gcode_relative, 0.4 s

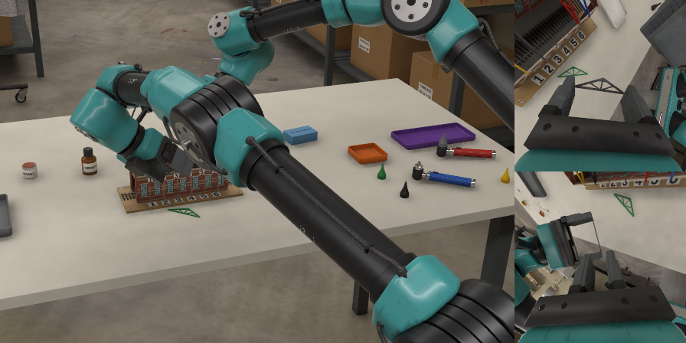R 760 -16 181, 4 61 -79, -33 -74 -59, 22. L 772 54 116, -29 -67 -68, -88 -10 47, 75. Camera -307 872 784, 64 -62 -45, -69 -72 1

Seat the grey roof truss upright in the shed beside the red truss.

T1 G91 G1 X-3.6 Y25.4 Z-34.8 A-0.4 B0.2 C0.0 S21.7
T2 G91 G1 X-10.8 Y-14.2 Z10.0 A-9.6 B-8.3 C-8.6 S71.2
